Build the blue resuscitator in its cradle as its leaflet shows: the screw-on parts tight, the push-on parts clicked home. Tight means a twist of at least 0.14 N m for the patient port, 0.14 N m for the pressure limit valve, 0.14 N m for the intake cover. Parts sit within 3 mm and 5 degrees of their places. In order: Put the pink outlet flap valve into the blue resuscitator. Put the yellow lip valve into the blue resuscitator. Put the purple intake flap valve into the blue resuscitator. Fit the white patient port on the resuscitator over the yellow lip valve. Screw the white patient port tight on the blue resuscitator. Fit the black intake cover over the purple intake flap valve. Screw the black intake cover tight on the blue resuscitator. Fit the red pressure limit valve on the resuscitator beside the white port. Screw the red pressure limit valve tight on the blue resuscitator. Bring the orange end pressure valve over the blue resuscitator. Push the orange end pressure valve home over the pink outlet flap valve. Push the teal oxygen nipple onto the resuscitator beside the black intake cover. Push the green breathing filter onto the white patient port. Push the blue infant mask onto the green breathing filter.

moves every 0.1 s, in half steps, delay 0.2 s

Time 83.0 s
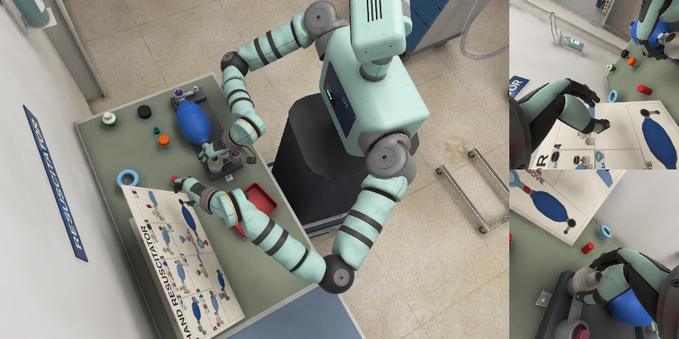C567 R493766367500600500401500487045t515510604i521568605m506568605e507742442 L474738329457590496565528429035t513484605i520437605m505437605e569719277

R501496504503430499500t500498500i500502500m500502500
R501498503501408498500t499495500i500504500m500504500
R501498503500396500500t498494500i500505500m500505500
R501496503500390500500t498496500i499504500m500503500
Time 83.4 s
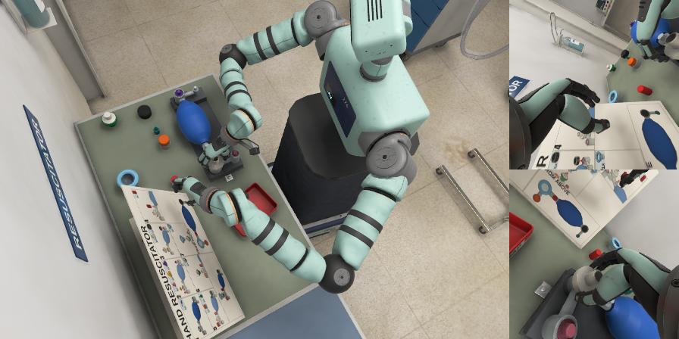C567 R494766367500600501417501445052t515508605i521572605m506572606e505740452 L475738329457590496565528429035t513484605i520437605m505437605e569719277

R501496503501390498500i499502500
R499496502499392497500
R499496502499392497500e492488493
R500496500499392497500
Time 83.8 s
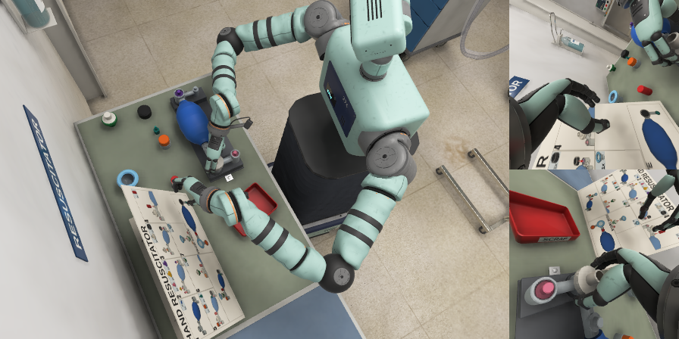C567 R494766368499600502474502403059t513504605i520575605m506575606e503736461 L474738329457590496565528429035t513484605i520437605m505437605e569719277

R502496501499392497500
R502496501501392498500
R502496501500392500500
R504496501500400500500
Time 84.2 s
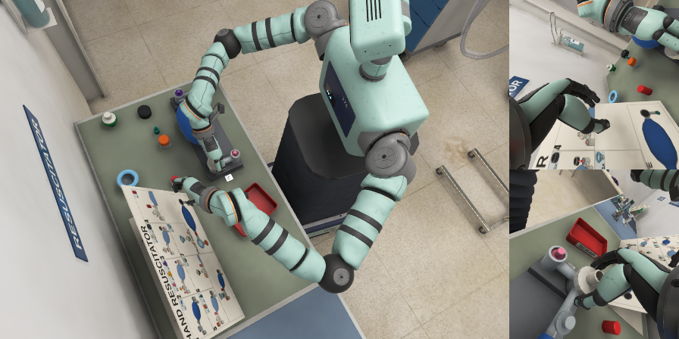C567 R493766368500600501553501415059t513504605i520575605m506575606e501733456 L474738329457590496565528429035t513484605i520437605m505437605e569719277

R504496501500416500500
R502496501500450500500
hold
hold
